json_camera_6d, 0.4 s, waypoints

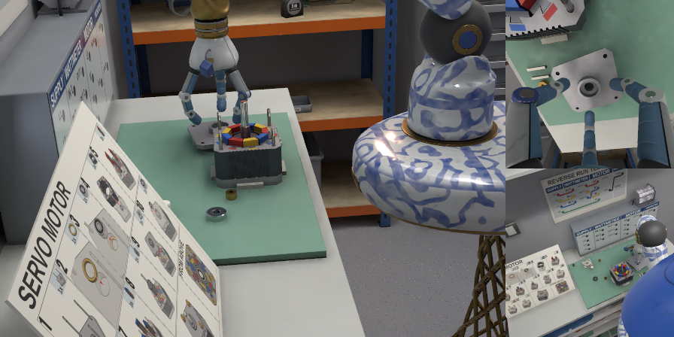R -64 -104 1417, 5 90 43, -82 -21 54, 68, tips 0 -42 146, 36 21 146, -36 21 146. Base. Camera 583, -5 -90 -43
{"arm": {"position": [-0.064, -0.104, 1.417], "rotation": [-0.573, 0.379, -0.726, -0.818, -0.206, 0.537], "gripper": 0.068, "thumb": [0.000, -0.042, 0.146], "index": [0.036, 0.021, 0.146], "middle": [-0.036, 0.021, 0.146]}, "base": [0.000, 0.000, 0.000]}

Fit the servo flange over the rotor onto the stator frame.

{"arm": {"position": [-0.062, -0.086, 1.424], "rotation": [-0.580, 0.381, -0.720, -0.813, -0.217, 0.540], "gripper": 0.058, "thumb": [0.000, -0.036, 0.147], "index": [0.032, 0.018, 0.146], "middle": [-0.032, 0.019, 0.146]}, "base": [0.000, 0.000, 0.000]}
